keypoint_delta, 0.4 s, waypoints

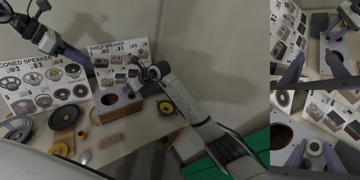R -40 406 421, -48 74 46, 67 -3 74, 48. L -203 244 408, 54 77 34, 53 0 -85, 60. Base. Head 18 46. Camera 536, 0 72 70, 100 0 0

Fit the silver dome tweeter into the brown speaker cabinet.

R500497501506501506493502491 L500501500500499502499499501 B500500500 E500500
